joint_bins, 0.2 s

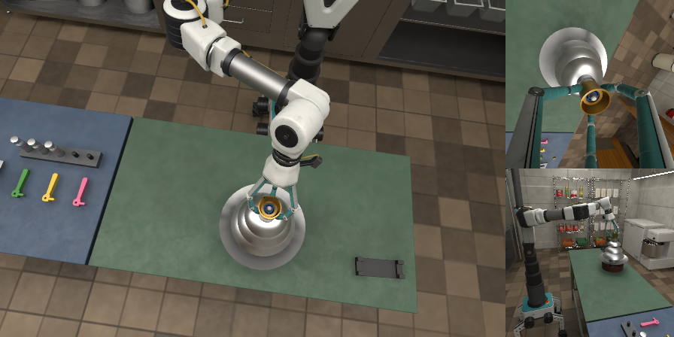R joints 101 36 -93 91 81 -86 69, 725 -187 326, 31 -7 -95, 92 -22 32, 42, tips 0 -23 198, 23 18 199, -24 17 199. Torso joints 376. Base. Camera 913 -261 1105, -35 3 -93, -3 100 5

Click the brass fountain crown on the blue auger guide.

129 128 129 127 129 126 127 39 128 128 128 128 128 128 128 128 128 128 128 128 128
